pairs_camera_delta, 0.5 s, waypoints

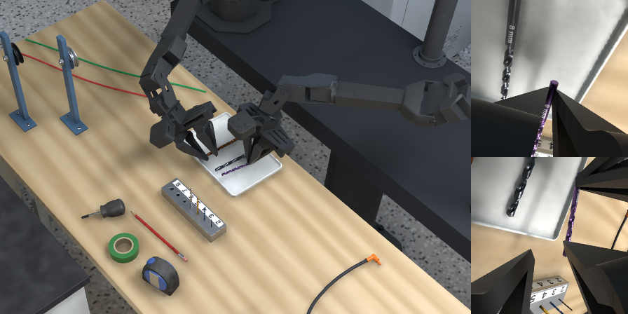R -57 -5 1700, 56 75 34, 78 -35 -51, 24. L 33 6 1730, -35 73 59, 61 65 -45, 5. Camera 1383, 3 -64 -77

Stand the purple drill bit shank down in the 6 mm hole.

R: position x=+4 y=-2 z=+2 rotation rx=+2.0 ry=+3.2 rz=-2.2 | L: position x=-32 y=+5 z=-10 rotation rx=-8.2 ry=-7.8 rz=+13.5 grip=-5
